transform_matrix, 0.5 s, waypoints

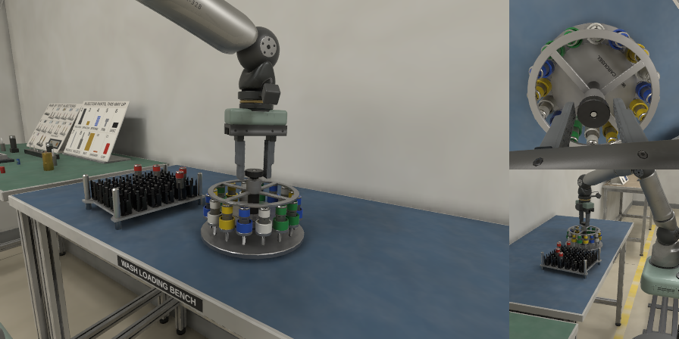R 490 -18 130, 0 0 -100, -80 60 0, 45. Camera 63 -293 243, 82 53 -21, 55 -84 3
matrix: -0.604 -0.797 -0.003 0.490 -0.797 0.604 0.000 -0.018 0.002 0.002 -1.000 0.130; gripper: 0.045

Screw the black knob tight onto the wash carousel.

matrix: 0.427 -0.904 -0.001 0.490 -0.904 -0.427 -0.003 -0.018 0.003 0.002 -1.000 0.130
